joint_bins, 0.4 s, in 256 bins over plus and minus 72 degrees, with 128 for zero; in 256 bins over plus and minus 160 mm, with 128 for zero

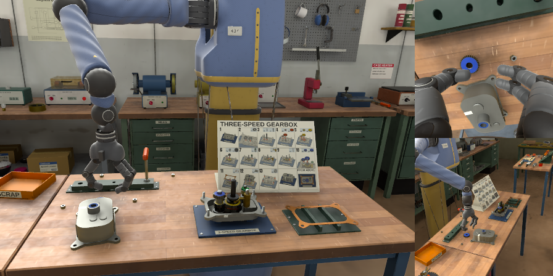R joints 90 60 -123 94 -58 -3 42, 699 -533 56, 0 0 -100, 15 99 0, 49, tips 0 -37 159, 15 35 161, -15 35 161. Torso joints 920. Base. Camera 1659 -272 552, -95 6 -31, 6 100 2

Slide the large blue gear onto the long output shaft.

124 131 128 124 130 129 115 83 128 128 128 128 128 128 128 128 128 126 128 128 128
